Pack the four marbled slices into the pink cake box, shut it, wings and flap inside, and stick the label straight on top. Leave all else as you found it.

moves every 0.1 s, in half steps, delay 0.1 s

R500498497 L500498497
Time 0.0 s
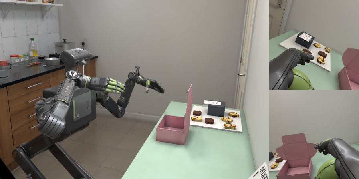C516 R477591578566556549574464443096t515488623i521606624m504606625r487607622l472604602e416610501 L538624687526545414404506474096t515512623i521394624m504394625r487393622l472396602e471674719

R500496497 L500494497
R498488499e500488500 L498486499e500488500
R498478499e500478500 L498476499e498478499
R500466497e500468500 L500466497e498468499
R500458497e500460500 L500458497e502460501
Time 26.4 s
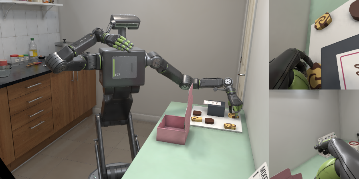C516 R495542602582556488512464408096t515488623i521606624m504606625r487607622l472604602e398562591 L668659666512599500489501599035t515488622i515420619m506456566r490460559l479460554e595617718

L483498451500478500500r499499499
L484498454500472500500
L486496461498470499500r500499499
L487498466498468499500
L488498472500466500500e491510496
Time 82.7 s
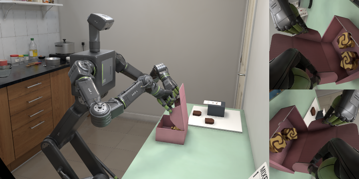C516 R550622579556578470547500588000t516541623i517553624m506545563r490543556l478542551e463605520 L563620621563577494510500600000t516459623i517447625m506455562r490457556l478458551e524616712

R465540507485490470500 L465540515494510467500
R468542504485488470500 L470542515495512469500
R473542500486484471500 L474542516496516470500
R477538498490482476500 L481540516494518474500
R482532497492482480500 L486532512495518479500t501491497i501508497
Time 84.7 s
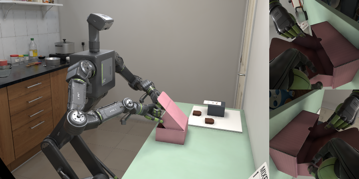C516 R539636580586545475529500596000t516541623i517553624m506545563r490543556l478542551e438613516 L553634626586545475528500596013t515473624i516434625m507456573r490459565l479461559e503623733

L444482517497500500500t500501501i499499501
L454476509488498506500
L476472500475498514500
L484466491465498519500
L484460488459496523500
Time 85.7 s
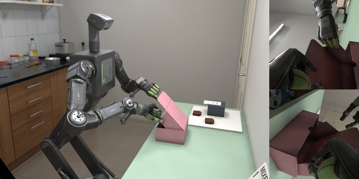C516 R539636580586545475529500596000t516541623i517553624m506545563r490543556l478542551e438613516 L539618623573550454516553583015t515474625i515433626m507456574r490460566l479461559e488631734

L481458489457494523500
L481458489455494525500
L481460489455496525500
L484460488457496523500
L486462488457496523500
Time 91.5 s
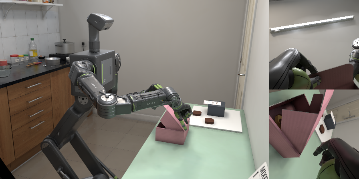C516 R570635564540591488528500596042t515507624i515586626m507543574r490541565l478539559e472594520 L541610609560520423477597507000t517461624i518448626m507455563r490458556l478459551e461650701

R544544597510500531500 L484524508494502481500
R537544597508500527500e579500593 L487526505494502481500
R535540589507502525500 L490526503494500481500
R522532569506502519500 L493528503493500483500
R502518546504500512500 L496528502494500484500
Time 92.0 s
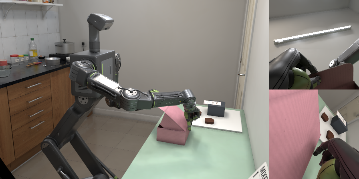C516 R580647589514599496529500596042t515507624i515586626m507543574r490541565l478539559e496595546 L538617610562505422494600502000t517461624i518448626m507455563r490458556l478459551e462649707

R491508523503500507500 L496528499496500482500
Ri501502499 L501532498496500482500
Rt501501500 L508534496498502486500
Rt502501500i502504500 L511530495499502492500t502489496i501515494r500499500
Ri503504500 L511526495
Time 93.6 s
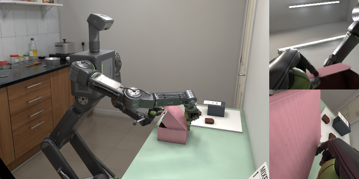C516 R580648594510599497529500596042t515508625i515587626m507543574r490541565l478539559e499596552 L543632609561489422512599496000t513463624i516444626m507455563r490457556l478459551e473649704

Rt501512499i501489499m500500497r500500497l501500497 L498496513508498523500t500500499i499500500
Rt501514499i501486499 L496498517510498531500t500502500i500498500
Rt500506499m500500497r500500497 L496500509511500532500t500503500i500496500
Rt500489500i500508500m500500503r500500502l500500502 L496502502510500531500t501509500i499490499m500500502r500501502l500501501
Ri500513501r500499503l500500502 L497504500510500531500t502512499i499488497m500499504r500502504l501503503
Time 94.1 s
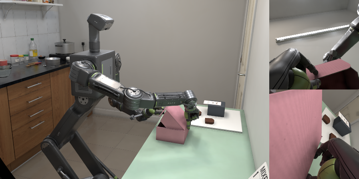C516 R580648594510600497529500596023t515521624i515575625m507543571r490541562l479539557e499596552 L543633611562506422493600502004t513466625i516440627m507455563r490457556l478459551e467648708

Ri500513500r500500502 L497502500509500529500t502506500i499490497m500500505r500501503l500502505
Ri501507500r500500502l500500501 L496502499509500529500t501501500m500502507r500501506l500501503
Rr500500501 L497500500508498530500i499498499m500502507l500500502
L497498500509500529500i499502500r500501505l501500502
Ri501500500 L497498500509500529500i500504500r500500502
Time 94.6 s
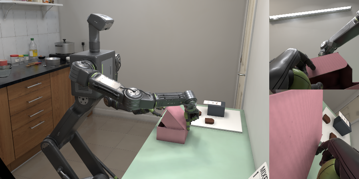C516 R580648594510599497529500596044t516508624i515590625m507543574r490540566l479539559e499596552 L542635611556532424462592511018t515474624i515426624m507457573r490460564l478461556e457649707

R497498500i501499500 L498496499509500529500i500505500r500500502l500500502
Ri501498500 L498494499509500529500i500505501l500500502
Ri501498500 L501494498509500529500i500504501
R497490500i501498500 L501494498511500530500i500504501
R497478500i501498500 L501494498511500530500l500500501
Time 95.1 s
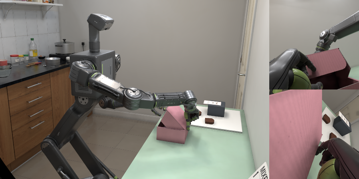C516 R580648594510599497529500596043t516508624i515588625m507543574r490540566l479539559e499596552 L542635611546550427441579517015t515474624i515431625m507457574r490460566l479461559e451650699

R496468502t499500500i500498500 L500496500507500522500i500502500e504502471
R494464508i500498500 L500498500502500511500
R484462513500498497500 L500500500i500499500e511500508
R465458515497498493500 L499502502e511500513
R452458515496500492500 L497506500e507500515
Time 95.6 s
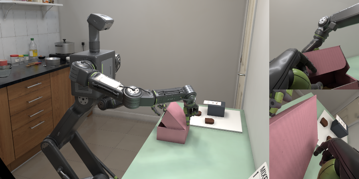C516 R578641595510599497529500596041t515508624i515585625m507543574r490540566l479539559e498593549 L542635611537560429429567520013t515474624i515434625m507457574r490460566l478461560e451650693

R447462516496500492500 L494512501i500499500e504500515
R448468515497500490500 L492516501e498498516
R448476515497500490500 L492522501i500498500
R452486515496500488500e474496467 L493524503
R456498513496500488500e475498470 L493526503i500497501
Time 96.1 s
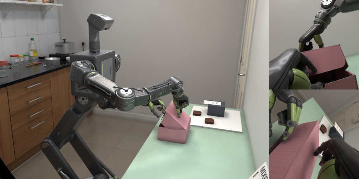C516 R565632599520598494529500596041t515508624i515585625m507543574r490540566l479539559e490592535 L541639612537560429429567520013t515474624i515434625m507457574r490460566l478461560e450650697

R459506513496500488500 L493524503
R462512512495498489500i500501500 L496522502i499497501
R469516510495498489500t501500501 L490512503i499497500
R481522506496500488500 L478502507
R487526505495500487500i501500501 L468496511
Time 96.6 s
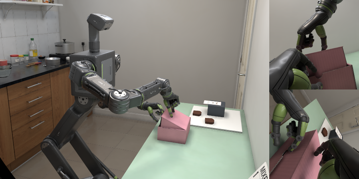C516 R556634602531594491529500596042t514508624i514586625m507543574r490540566l479539559e483593529 L539645612537560429429567521014t515474624i515433625m507457574r490460566l478461560e448649700

R490526503495500487500t502500500 L459492513i500501500
R493526503496500488500i500499500 L464488526
R497526500497500490500 L482480546500500497500
R499524502499500492500 L505474569499502494500
R500518503499500494500 L522470589497502493500
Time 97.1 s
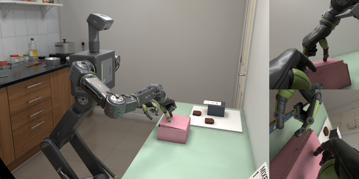C516 R554641602542590487528500596041t515508625i515585626m507543574r490540566l479539559e480598527 L531643619538560429430568520015t515474624i515432625m507457574r490460566l478461560e440646707

R502514501498500496500 L543472594497502493500
R500508500 L564478587497500493500
R498492499t500498500i500503500 L577484581497500493500
R499468494 L582488578497500493500
R495444479 L582488578497500493500
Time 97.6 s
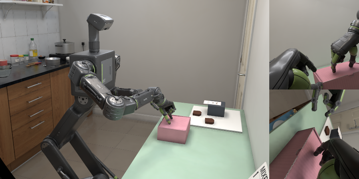C516 R554643603545588486528501596043t515507625i515586625m507543574r490540566l479539559e479600527 L544636643540556428434573520014t515474624i515432625m507457574r490460566l478461560e456636735

R485434455 L581488577499500492500
R479440446 L579486575499500492500
R480450452 L578486577499500492500
R488468469e481474479 L579486578497500493500
R495486487 L582486578497500493500
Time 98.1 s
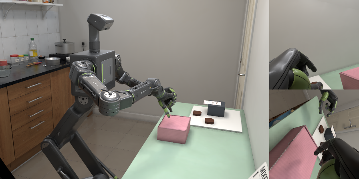C516 R550628592545588486529500596045t515505625i515588625m507543574r490540566l479539559e472590519 L570633667544551426441578519014t515474624i515432625m507457574r490460566l478461560e481610755

L582488578500500493500
L579488578500500493500
L578486577497500493500
L577486574497502493500
L570486567499500494500
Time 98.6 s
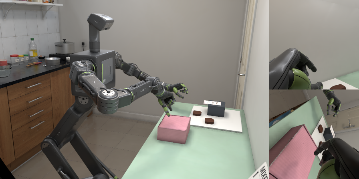C516 R550627591545588486529500596045t515505625i515588625m507543574r490540566l479539559e472589519 L590630687546547424445582518014t515474624i515432625m507457574r490460566l478461560e493601756

L557488555499500494500
L536492535
L512496514
hold
hold
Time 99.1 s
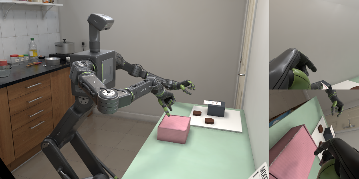C516 R551627591545588486529500596045t515505625i515588625m507543574r490540566l479539559e472589519 L603628699547544423448584517014t515474624i515432625m507457574r490460566l478461560e501602751

hold
hold
hold
R498498496 L498496496
hold
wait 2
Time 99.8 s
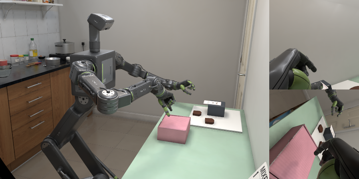C516 R550627591545588486529500596045t515505625i515588625m507543574r490540566l479539559e472589519 L603628699547545424448584517014t515474624i515432625m507457574r490460566l478461560e501602751

B501500500
B508500500
B520500500
R502500497 B529499500
B529499500
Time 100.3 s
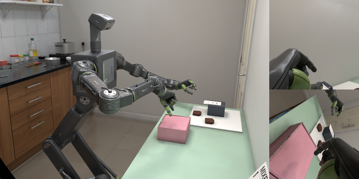C516 R554626589545588486529500596045t515505625i515588625m507543574r490540566l479539559e476589517 L607627698547544424449584517014t515474624i515432625m507457574r490460566l478461560e505602749

B521500500
hold
hold
L482488504
hold
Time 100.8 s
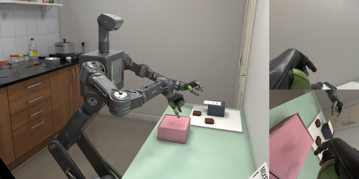C516 R562627587545588486529500596045t515505625i515588625m507543574r490540566l479539559e484589514 L615627695547544424449584517014t515474624i515432625m507457574r490460566l478461560e513602747

hold
hold
hold
hold
R493496500
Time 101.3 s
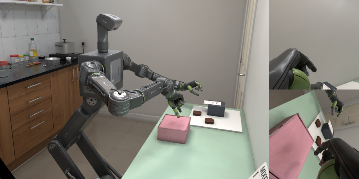C516 R563627587545589486529500596045t515505625i515588625m507543574r490540566l479539559e484589515 L616628695547545424448584517014t515474624i515432625m507457574r490460566l478461560e513602747

hold
L498506496
L500528493
L503548490
L504564488
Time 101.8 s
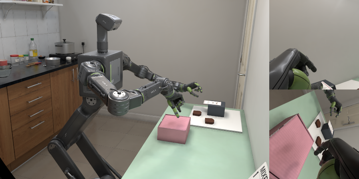C516 R562627587545588486529500596045t515505625i515588625m507543574r490540566l479539559e484589515 L616632694547545424448584517014t515474624i515432625m507457574r490460566l478461560e514604746

L513560485t500495500i500505500
L530536482
L540512482t500498500i500503500
L539500483t500495499i500505499r500500499l501500499
L528496488t500498500i500502500r499500500l501500500
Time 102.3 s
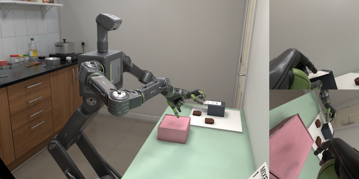C516 R562627587545588486529500596045t515505625i515588625m507543574r490540566l479539559e484589515 L624643690547544423448584517007t515469624i515437625m507457574r490460566l479461559e524613731

L512496494t500497499i500503499r500500499
Lt500501500i500499500r500500501
Lr500500501
Lt500498501i500503501r499500500
Lr500500499
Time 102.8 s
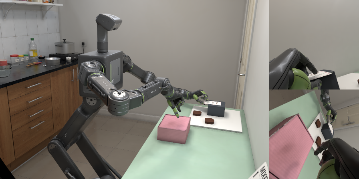C516 R562627587545588486529500596045t515505625i515588625m507543574r490540566l479539559e484589515 L626643689547545424448584517005t515468624i516438625m507457574r490460567l479461560e526613729

Lt500496500i501505500
Lt500494500i501506500
Li501506500
Lt500495500i501506500
L498490499t500497500i500503499
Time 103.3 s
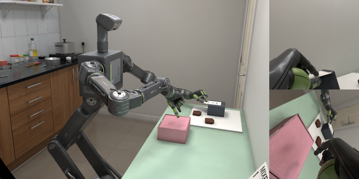C516 R562627587545588486529500596045t515505625i515588625m507543574r490540566l479539559e484589515 L626643689547545424448584517000t515462625i516445626m507457574r490460566l479461560e526613729

L501478498t501495498i501507498
L505466496t501491496i502511496m500500497r500500497l500500498
L506460495t501489495i502513495
L509456494m500500497r500500497l501500497
L513452495m500500497r500500497
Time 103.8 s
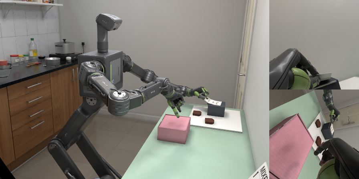C516 R562627587545588486529500596045t515505625i515588625m507543574r490540566l479539559e484589515 L628636689547545424448584517000t515460624i517449625m507457571r490460563l479461558e525610732

L517450493i502510496m500500497r500500497l501499497
L520446489m500500497r500500497
L523446489
L523444489m500500497r500499497l500500498
L516454492
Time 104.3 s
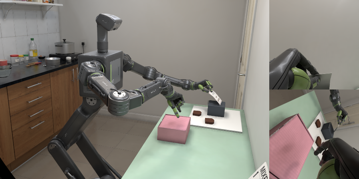C516 R562627587545588486529500596045t515505625i515588625m507543574r490540566l479539559e484589515 L634622687547544424448584517000t515459623i517449625m507456567r490460560l479460554e529605733

L506474495t501490497m500500497l500499498
hold
Lm500499498r499499499l500499499
hold
R504498498502500504500t500509500i500491500 L488492489
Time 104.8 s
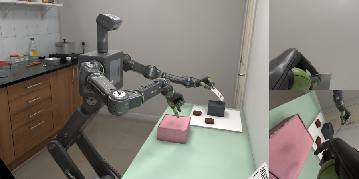C516 R562627587545588486529500596045t515505625i515588625m507543574r490540566l479539559e484589515 L636618686547545424448584517000t515459624i517449625m507456563r490459557l479459552e530602732

R517500493506500516500t500511500i500488500 L466484469498498499500m500499500r500499499l500499499
R531500488509502529500t500510500i500489500 L442478447497498500500
R542502486512502538500t500509500i500488500 L423478426496498502500
R545502485513502541500t500509500i500488500 L412482413494496501500
R539502486512502535500t500509500i500494500 L407492407493496503500
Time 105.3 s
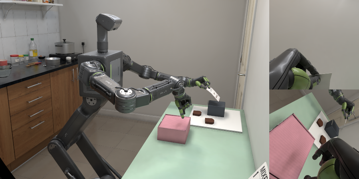C516 R570628584522597493530501595024t515519625i515572626m507543574r490540566l479539559e491588519 L623614673548543424447584514000t515459624i517449625m507455563r490458556l478458551e521604740

R527500490510502524500t500500499i500497499 L405496406493498503500
R512500494506502512500t500505499i501492499m500500498r500500499l500500499 L405498406494498501500
Rt500501500i500499500m499500500r499500500l501500500 L405498409494496501500
R497498498498500499500t500505499i500497499m499500500r500500499 L405500409494496501500
Rt500501500i500502500r500500501l500500501 L405502409494496501500
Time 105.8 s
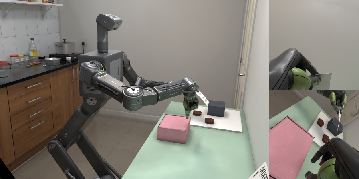C516 R574629583506600498531500595013t515526624i515564625m506543574r490540566l479539559e499588527 L598614648551540424445583507000t515459624i517449625m507455563r490458556l478458551e505623736

Rt500501500i500499500 L407504410494498501500
Rt500505499i500495499m500500498r500500499l500500499 L409506411494498501500t502490496r500499500
Rt501509498i501490498m500500497r500500497l501500497 L409508411494496501500
Rt500500501i500503501m500500501r500501500l501500500 L410510412
Rr500500501l500500501 L409512414496498499500
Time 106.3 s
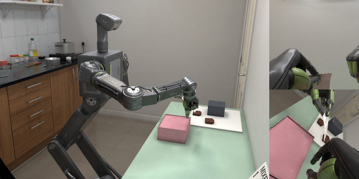C516 R574629583506600498531500595002t516533623i516557624m506543572r490540564l479539558e499588527 L573617623553537424444583501000t516459624i517449625m507455563r490457556l478458551e485646710

R497498500i499507501r500500502l500500502 L416514418
L430512433
L452510454499500502500
L478506479
hold
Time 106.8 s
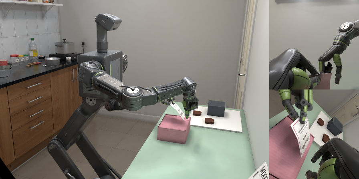C516 R574629582507600498531500595011t515528625i515565625m506543574r490540566l479539560e499588527 L555620604554536424443582499000t516459624i517449625m507455563r490457556l478458551e462650687

hold
hold
hold
hold
R498496503 L498498503
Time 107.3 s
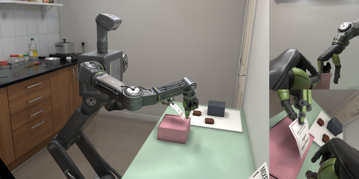C516 R574629582507600498531500595011t515528625i515565625m506543574r490540566l479539560e499588527 L556620605554536424443582499000t516459624i517449625m507455563r490457556l478458551e463650688

hold
hold
hold
L503516500
L507532497
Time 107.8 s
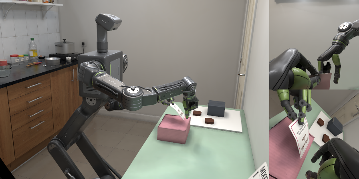C516 R574629583507600498531500595011t515528625i515565625m506543574r490540566l479539560e499588527 L556622605554536424443582499000t516459624i517449625m507455563r490457556l478458551e463650688

L503534500
L495530504
L488528506
R497500508 L485526507
R496510527 L484526506
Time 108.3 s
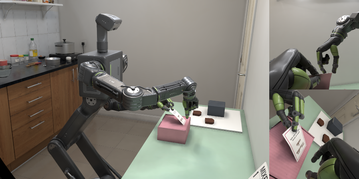C516 R574629583507600498531500595011t515528625i515565625m506543574r490540566l479539560e499588527 L555630605554536424443582499000t516459624i517449625m507455563r490457556l478458551e460650689

R496524551 L484526506
R494534564 L485528507
R491538565e514516522 L488528506t503490497
R485540546e505514511 L488528506
R481540523 L488526504
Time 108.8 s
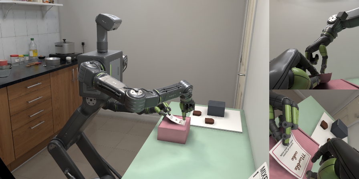C516 R572637597507600497531500595011t515528625i515565625m506543574r490540566l479539560e502591531 L551638606554536424443582499000t516459624i517449625m507455563r490457556l478458551e455648691

R487532505 L492514501
R494520501
R498510499
hold
hold
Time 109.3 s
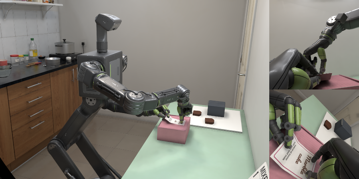C516 R570643598507600498531500595011t515528625i515565625m506543574r490540566l479539560e501594532 L550641607554536424443582499000t516459624i517449625m507455563r490457556l478458551e454648691

hold
hold
R500506500 Lt503488495i502513495
R500504500 Lt503487495
R498502499
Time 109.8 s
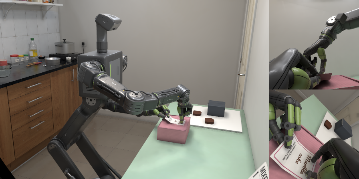C516 R570643598507600497531500595011t515528625i515565625m506543574r490540566l479539560e501594532 L550641606554536424443582499000t516459624i518449625m507455563r490457556l478458551e454648691

Li501514494
R498494499
R494486501t499500499
R477482508
R460486516500500497500t499500500 Lt503490497i502510497
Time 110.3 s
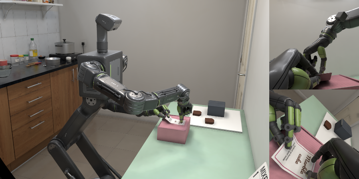C516 R569641598507600497531500595010t515528624i515565625m506543574r490540566l479539560e501594531 L550641606554536424443582499000t516459624i517449625m507455563r490457556l478458551e454648691

R460498516t500500501 Lt501497499i501503499
R469506510500500497500 Lt500501500i500499500
R484512506 Lt500503500i499497500
R496514502 Lt500505500i499495500
R499510502 L499496502t500511500i498488500m500500502r500502503l500502504
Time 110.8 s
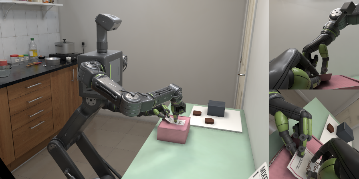C516 R562643601509600497531500595010t515528625i515565625m506543574r490540566l479539560e497595527 L550641606554536424443582499000t516461624i516447625m507455563r490457556l478458551e454648691

Lt500512500i499491500m500503505r500501503l500501503
Lt500509500m500502508r500502506l501502505
Rt500499499 Lt501507500m500500504r500500504l500500503
Lm500500502r500500504l500500503
L494500501m499501503r500500502l500500502
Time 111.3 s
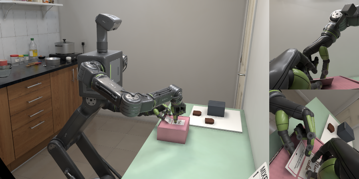C516 R562643601509600497531500595010t515529624i515565625m506543574r490540566l479539560e497595528 L550640606554536424444583499010t514472624i515437626m507456570r490459562l478460556e454648691

L490500503r500500502
L487500505m500500502r500500502l501500501
Rt499502500i500497500r500500499 L481500506t502503501m500499502l501500501
Rt500507499i501492498m500500497r500500497l500500498 L478502507r500501501
Rt500512497i502487496 L475502507t502502501r500501501l500501501
